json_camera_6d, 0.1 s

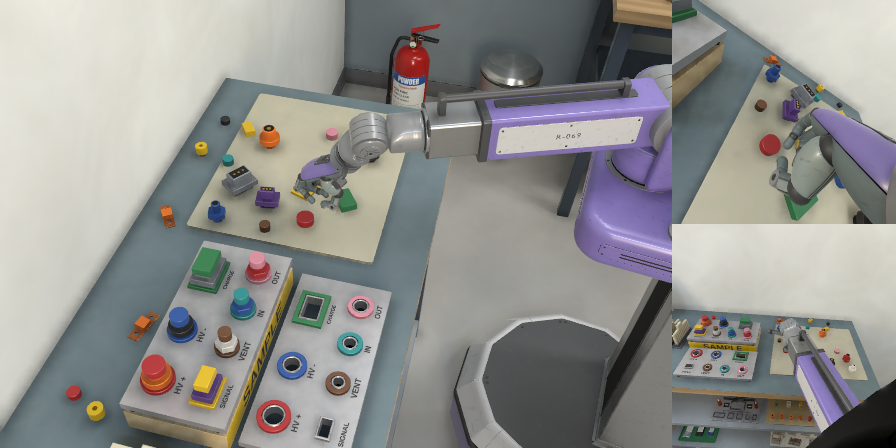R -34 -37 1457, 5 74 67, -86 -31 40, 0, tips 18 34 104, 19 62 105, 6 36 87, -9 31 79, -18 32 70. Base. Camera 1086, 1 -69 -72
{"arm": {"position": [-0.034, -0.037, 1.457], "rotation": [-0.500, 0.603, -0.621, -0.864, -0.305, 0.400], "gripper": 0.000, "thumb": [0.018, 0.034, 0.104], "index": [0.019, 0.062, 0.105], "middle": [0.006, 0.036, 0.087], "ring": [-0.009, 0.031, 0.079], "little": [-0.018, 0.032, 0.070]}, "base": [0.000, 0.000, 0.000]}

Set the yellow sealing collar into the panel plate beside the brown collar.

{"arm": {"position": [-0.043, -0.070, 1.504], "rotation": [-0.535, 0.601, -0.594, -0.844, -0.338, 0.417], "gripper": 0.000, "thumb": [0.018, 0.034, 0.104], "index": [0.019, 0.061, 0.104], "middle": [0.006, 0.036, 0.086], "ring": [-0.008, 0.031, 0.078], "little": [-0.017, 0.032, 0.070]}, "base": [0.000, 0.000, 0.000]}
